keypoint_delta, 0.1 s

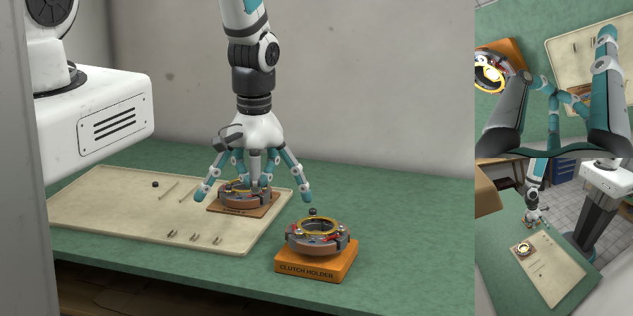R 19 566 1285, 0 100 0, 3 0 100, 8, tips 0 -11 133, 98 -32 141, 7 10 133, -7 10 132, -89 -29 145. Base. Camera 667, -1 37 93, 100 2 0

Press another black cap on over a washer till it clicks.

R525485459501499508501500492t500509493i502500499m494491493r505494495l499499500 B500500500
